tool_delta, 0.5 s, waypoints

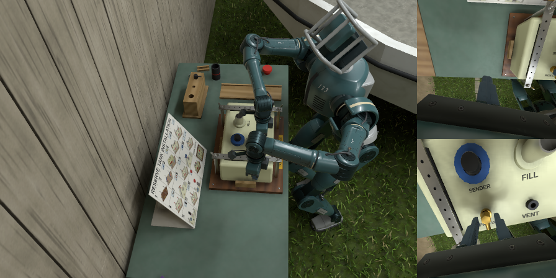R 127 1407 1132, 0 100 0, 12 0 99, 34. L 79 1302 860, 0 100 0, 31 0 95, 0. Base. Camera 1593, -6 78 63, 100 8 0

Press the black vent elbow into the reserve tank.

R537544455500500500510 L500500500500500500501 B500500500
